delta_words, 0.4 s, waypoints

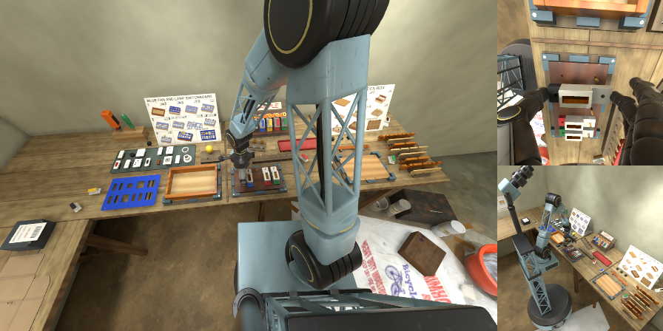R -34 750 466, 1 100 0, -11 0 99, 109, tips 0 -67 176, 30 95 176, 0 65 178, -30 95 176. Base. Head -2 56. Camera 858, 0 83 56, 100 0 0

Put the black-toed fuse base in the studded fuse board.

R left 12 down 20 near 2 tipaway 0 close 15t500530499i500500500m500453495r500500500 B500500500
